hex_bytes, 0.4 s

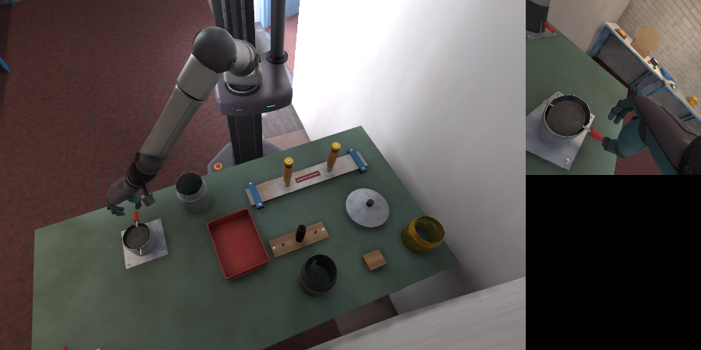R -448 873 405, -11 99 -1, -93 -11 -35, 32, tips 15 23 125, 24 70 125, 6 70 125, -10 40 66, -21 39 60. Base. Camera 987, -1 86 52, 100 2 0

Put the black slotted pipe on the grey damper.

80080080080080080076E7FE73F8198008ED7F980088F80E8007F38407FD80180C800800800
